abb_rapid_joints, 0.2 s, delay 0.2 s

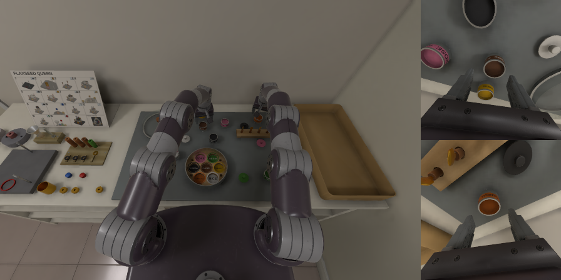R joints 7 77 -1 39 -6 47 18, 699 -289 82, 29 -11 -95, 37 93 0, 68. L joints -16 73 -3 50 -6 50 30, 644 37 80, 18 3 -98, -18 98 0, 68. Torso joints 721. Base. Head 0 55. Camera 17 -1 786, 57 0 -82, 0 -100 0
T_ROB_R: MoveAbsJ [7.5,77.4,-0.9,39.1,-5.6,46.9,17.5], vmax, fine, tool0;
T_ROB_R: g_MoveTo 68.0;
T_ROB_L: MoveAbsJ [-16.3,73.4,-2.6,49.7,-6.1,50.2,30.3], vmax, fine, tool0;
T_ROB_L: g_MoveTo 68.0;
Set_torso [720.9];
Set_base [0.0,0.0,0.0];
Set_head [0.0,55.0];

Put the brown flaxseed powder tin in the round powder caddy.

T_ROB_R: MoveAbsJ [7.5,77.4,-0.9,39.0,-5.6,47.0,17.5], vmax, fine, tool0;
T_ROB_L: MoveAbsJ [-16.1,72.4,-0.8,52.5,-6.4,46.5,30.6], vmax, fine, tool0;
Set_base [-0.1,0.0,0.0];
